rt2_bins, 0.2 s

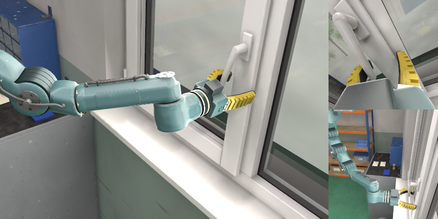R 657 -354 1365, 100 3 1, 3 -95 -30, 67. Base. Camera -73 -939 1857, 54 65 -53, 79 -62 4

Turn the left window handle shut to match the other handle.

0 128 117 130 103 127 127 89 128 128 128
